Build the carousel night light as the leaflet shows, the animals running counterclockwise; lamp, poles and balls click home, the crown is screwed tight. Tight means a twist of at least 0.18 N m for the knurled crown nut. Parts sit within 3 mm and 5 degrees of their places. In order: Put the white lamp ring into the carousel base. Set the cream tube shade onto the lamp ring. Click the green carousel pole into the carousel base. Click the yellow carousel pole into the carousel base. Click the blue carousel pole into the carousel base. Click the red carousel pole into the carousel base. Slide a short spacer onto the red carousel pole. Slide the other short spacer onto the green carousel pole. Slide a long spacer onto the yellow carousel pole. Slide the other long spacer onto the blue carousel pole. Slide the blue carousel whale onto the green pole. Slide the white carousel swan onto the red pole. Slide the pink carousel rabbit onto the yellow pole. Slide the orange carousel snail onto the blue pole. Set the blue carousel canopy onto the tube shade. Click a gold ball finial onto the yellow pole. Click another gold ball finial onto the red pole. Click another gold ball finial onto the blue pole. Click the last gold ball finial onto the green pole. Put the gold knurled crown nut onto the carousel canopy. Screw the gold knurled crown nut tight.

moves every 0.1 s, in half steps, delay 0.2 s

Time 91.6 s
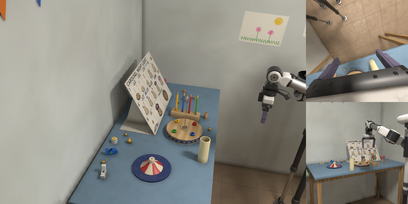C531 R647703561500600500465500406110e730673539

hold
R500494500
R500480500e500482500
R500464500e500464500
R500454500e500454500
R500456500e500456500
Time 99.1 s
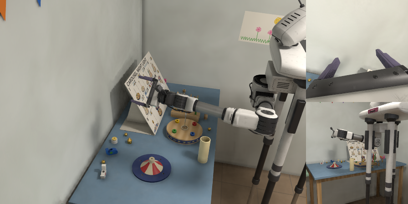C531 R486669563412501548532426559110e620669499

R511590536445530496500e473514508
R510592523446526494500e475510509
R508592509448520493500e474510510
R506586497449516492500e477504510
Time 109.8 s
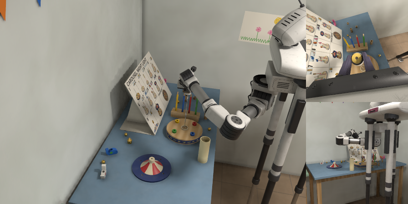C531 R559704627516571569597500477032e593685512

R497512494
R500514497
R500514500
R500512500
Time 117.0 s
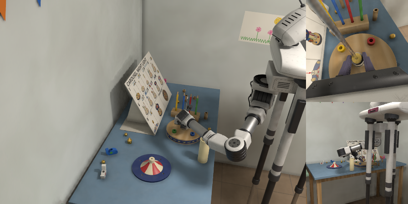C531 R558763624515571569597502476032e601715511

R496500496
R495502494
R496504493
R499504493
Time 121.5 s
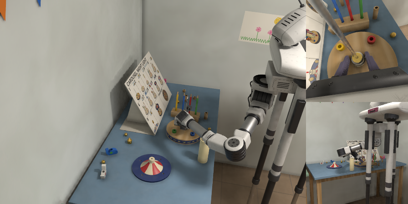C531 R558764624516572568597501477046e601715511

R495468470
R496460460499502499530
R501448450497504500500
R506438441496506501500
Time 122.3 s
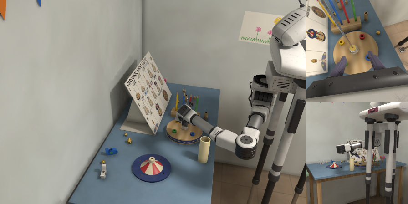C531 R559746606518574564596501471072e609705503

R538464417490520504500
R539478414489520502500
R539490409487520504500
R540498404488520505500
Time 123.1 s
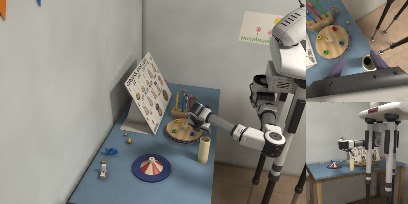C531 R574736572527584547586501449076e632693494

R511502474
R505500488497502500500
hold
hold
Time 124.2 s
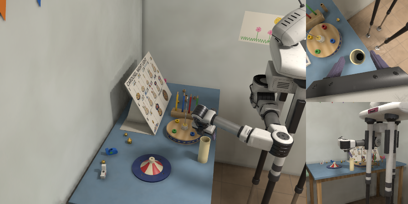C531 R579736562529587541581500442076e639692492

R500538503
R500538503
R500530500
R500518500
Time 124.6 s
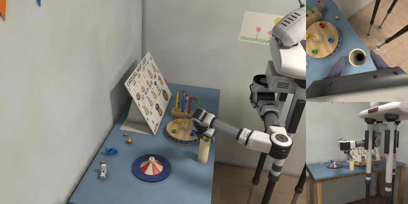C531 R579742562529586541581500442076e639695493

R500510500
hold
R500502500
R500500500500500500460
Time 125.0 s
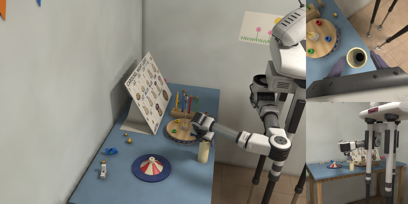C531 R579747562529587541581500442076e639698493

R500500500500500500460
R500500500500500500460
R500500500500500500460
R500500500500500500460
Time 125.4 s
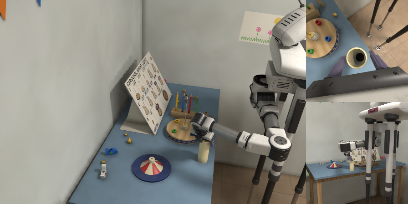C531 R579747562529587541581500442074e639698493

R500500500500500500490
R500500500500500500490
R500500500500500500490
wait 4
R500498500
R500496500
R500490500
R499480501
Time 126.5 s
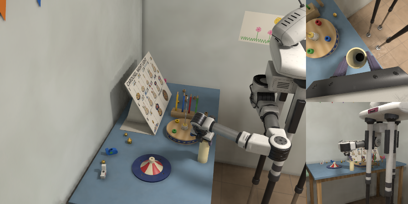C531 R579747562529587541581500442052e639698493

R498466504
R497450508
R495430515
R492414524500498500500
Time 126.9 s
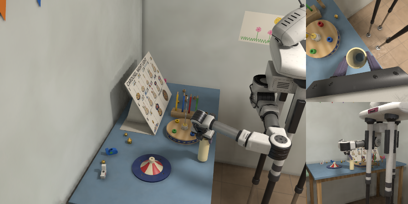C531 R579744563529587541581500442052e639696493

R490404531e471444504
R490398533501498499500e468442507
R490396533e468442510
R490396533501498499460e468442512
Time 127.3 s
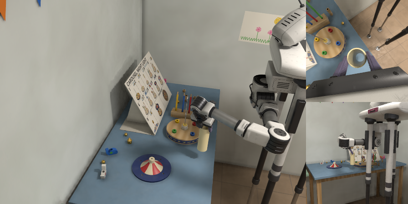C531 R577726567528587540582500443052e634686493

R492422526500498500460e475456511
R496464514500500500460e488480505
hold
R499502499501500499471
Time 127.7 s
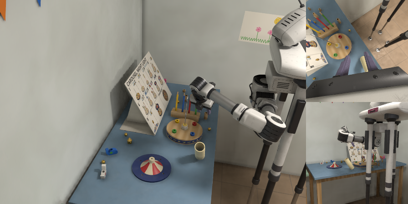C531 R575705574528587541583500444042e627674496

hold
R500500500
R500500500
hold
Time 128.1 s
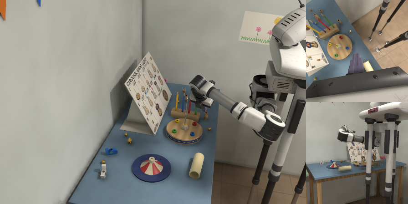C531 R575704574529587541583500444000e627674496

R499502499500498500500
R499502499499496501500
R497508494496490501500
R496512490491480502500
R492520485488466505500
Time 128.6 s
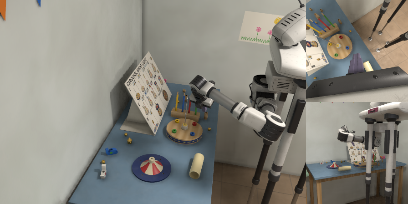C531 R574704574528587541583500445000e627674496

R488528478484456506540
R487532474481450506540
R489534472480448505540
R489534470479444503540e544454507
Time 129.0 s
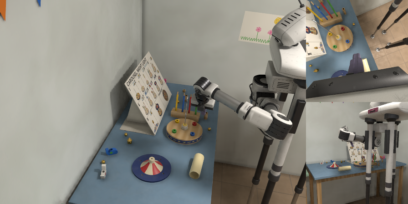C531 R573708572518590540592499461000e634671495

R488536468479442500540e536446510
R490536468477442499540e523448514
R492536467478442496535e507476507
R493536466478442493500e491498502
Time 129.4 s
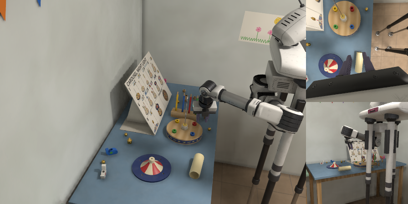C531 R570716565500596527600498506039e643662496

R493536466479440492500e482506500
R495536467479440489500e473506500
R496534469481442488500e466510501
R497534470484442485500e464502505
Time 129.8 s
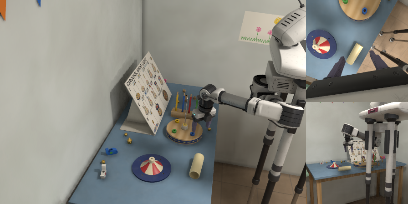C531 R569724557497599510588498548074e642659497

R497534470484440482500e463488509
R499534472485442481500e462512502
R499532474490446482500e465528500
R499532474493446480500
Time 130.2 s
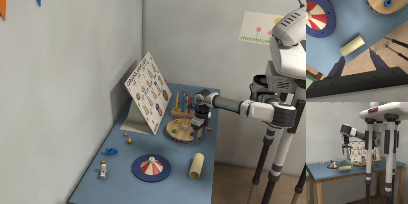C531 R568732551506600498558498581074e635659498

R499532474494442478500
R500534476496442477500
R501534477498442477500
R498532477500442479500
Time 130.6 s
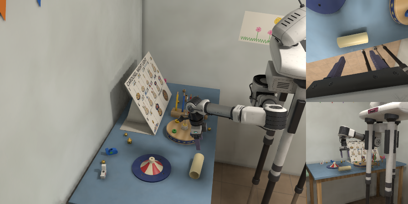C531 R568739545523597498519498598074e628663498

R497532479501442477500
R495532480506442476500
R497532481508442479500
R495532483510440481500
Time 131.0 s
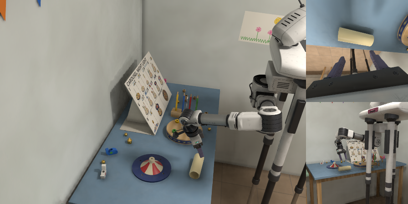C531 R568745541536593508481498598074e625667498

R494532481512440481500
R491532481515444484500
R490530482515446487500
R489528485516448488500
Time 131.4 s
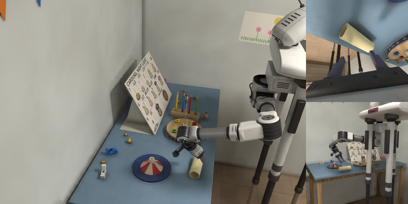C531 R567753536541584535436499577074e626675496

R491526484516450488500
R491522487513458491500
R492516488510470493500
R495510494506482497500
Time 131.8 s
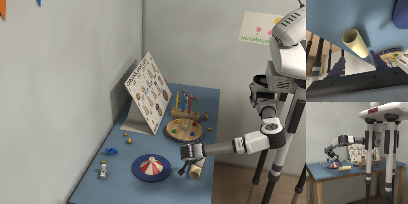C531 R565759533530575559411499546074e631684494

R497506497501490499500
hold
hold
hold
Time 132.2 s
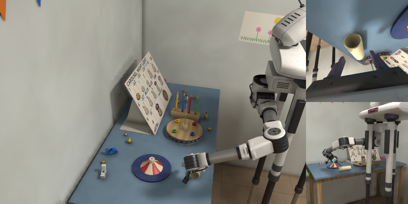C531 R563761531522571567405500531074e634687493

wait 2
R500504500
R503510500
R503524500
R504536502
R504540502e503532500
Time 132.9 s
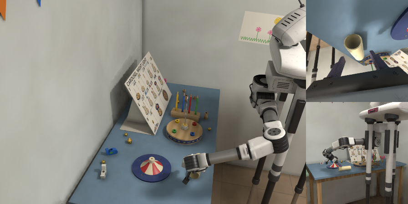C531 R564762531522571567405500531074e634688493

R503538500e499528501
R500528500
R499520499
R500514500
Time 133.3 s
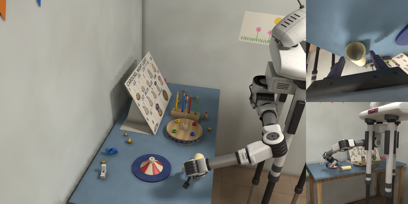C531 R564770531522571567405500531074e634693493

hold
hold
R500500500500500500460
R500500500500500500460
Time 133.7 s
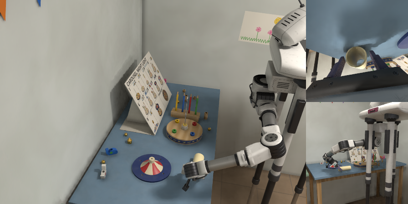C531 R564773531522571567405500531074e633695493

R500500500500500500460
hold
R500500500500500500460
R500500500500500500460
R500500500500500500490
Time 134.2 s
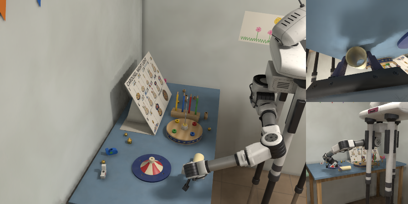C531 R564773531522571567405500531053e633695493

R500500500500500500490
R500500500500500500490
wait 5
R500498500
R500490500
R500480500
R501466504499504501500
R500450508497510503500
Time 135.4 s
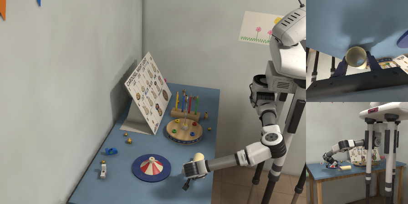C531 R564772531522571567405500531053e634694493

R501430516494516505500
R502416523490522507500
R501406526488526508500
R501402528487530509500
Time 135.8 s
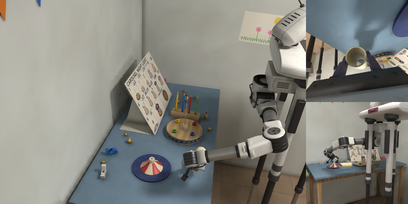C531 R564760534525574562408499539053e634687493

R501400531485532508500
R500400533484532509500
R501402531487532509500
R500406530488530511500
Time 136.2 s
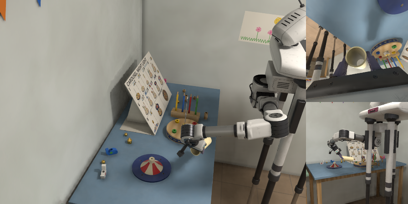C531 R564739540532582546419499559053e632671495

R498404531489530512500e494464514
R498400531489532512500e488480511
R498400531491532514500e488468516
R497398532491532514500e484472515
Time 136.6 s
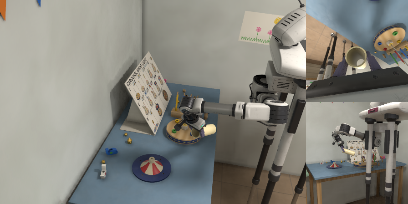C531 R564718547533589530435498576053e630658499

R497398532492534515500e477490510
R494402532492534515500e472492511
R495412534492534518500e468490515
R495424539493536519500e464498514
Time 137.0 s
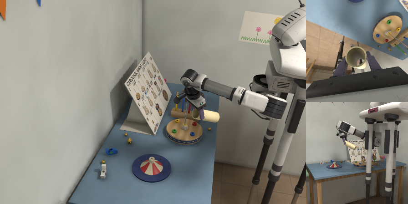C531 R563696554529594516456498590053e626653502

R495444542495538521500e465502512
R491464543496542522500
R490482549499546525500
R491492556500550527500
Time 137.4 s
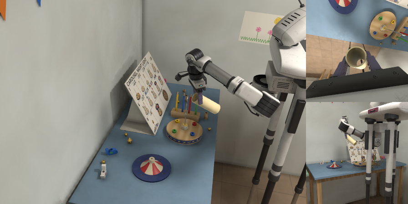C531 R562681562517598504483499598053e619652505

R491498559503552530500
R490500563505552530500
R490500563510552529500
R491500565513552526500
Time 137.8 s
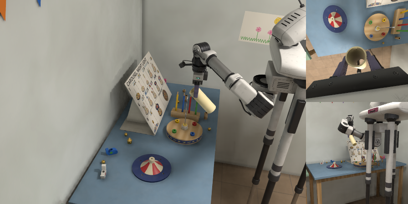C531 R560679574497600502520499598053e614653507

R492498563514550525500
R494498562516548523500
R494498565520550522500
R495496569522552521500
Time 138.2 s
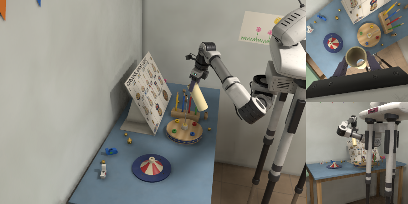C531 R558679588480597515556498583053e607661507

R496496571523554520500
R499496571526554517500
R501496569529554514500
R502496568528552513500
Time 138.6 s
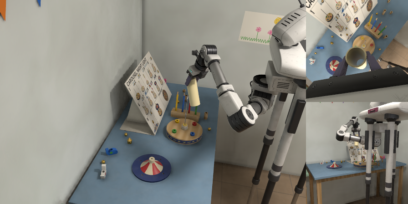C531 R557679603476589539584498554053e599673508

R502496562526548508500
R503496554525542507500
R503496543519532507500
R503496533514524504500
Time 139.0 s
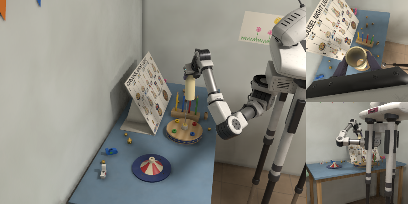C531 R557678615487579560597498524053e590688514

R502498520507516502500
R500500508504508502500
hold
hold
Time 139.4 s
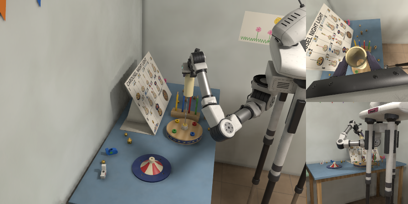C531 R557677623498571570600500503053e585695519

hold
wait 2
R501504501
R501512501
R500532500
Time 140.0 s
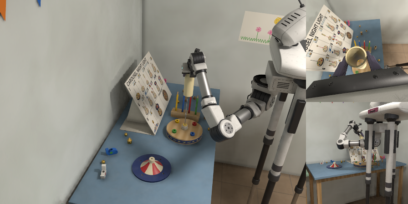C531 R557677623498571571600500503053e585696519

R500550500
R500566500
R500574500
R500578500
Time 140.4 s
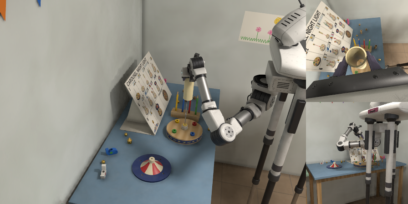C531 R558686623498571571600500503053e586701519

R500578500
R501580501
R501582501
R500582500499500501500
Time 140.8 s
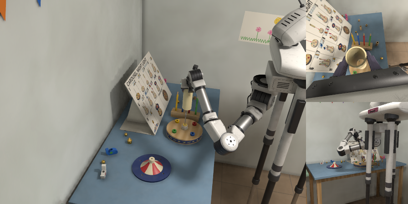C531 R558702623498570571600500503053e591713517

R500580500e534560505
R500576500
R500572500
R500562500
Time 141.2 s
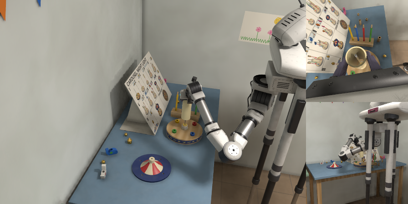C531 R558720623497571571600501503053e598726518

R500550500
R500530500
R500514500
hold
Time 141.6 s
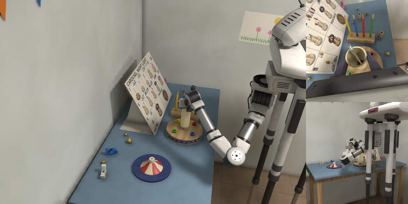C531 R558732624497571571600501503053e605735519

hold
R500500500
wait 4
R501502501501500501500
R501506501
R501508501
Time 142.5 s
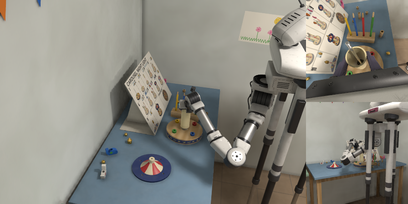C531 R558734624497571570600501503053e606736519

R499510501
R499510501
R500510500
R500510500
